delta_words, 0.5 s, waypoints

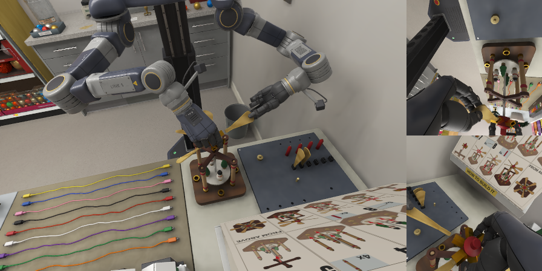R -15 462 385, 20 96 19, 59 4 -81, 33, tips 15 14 124, 15 80 125, 6 43 74, -10 41 66, -21 39 60. L 115 459 469, -84 6 -53, 25 -83 -49, 0, tips 16 -41 124, 24 -55 125, 7 -53 125, -10 -43 56, -22 -42 51. Base. Camera 708, -7 76 65, 100 9 0

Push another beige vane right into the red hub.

R right 2 cw 1 tipright 2t500500500i500499500m500500500l500499500 L left 7 away 3 tipnear 4 ccw 2 tipright 3t500487495i499505498m499507496r500501500l501501500 B500500500
